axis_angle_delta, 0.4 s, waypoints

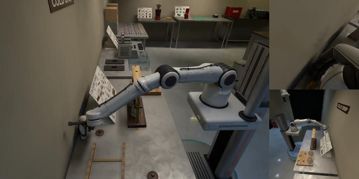R 883 65 25, 25 7 -97, 26 -97 0, 41, tips 21 35 176, 34 98 178, 9 98 178, -14 57 94, -30 55 85. Base. Camera 622 829 840, -7 -85 -53, -100 6 3

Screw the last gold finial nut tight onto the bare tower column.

position: 0.0 0.0 0.0; gripper: 3.0; thumb: 0.0 0.5 0.1; index: 0.0 -0.8 0.0; middle: 0.0 -0.9 0.0; ring: 0.0 0.0 0.0; little: 0.0 0.1 -0.1
base: 0.0 0.0 0.0
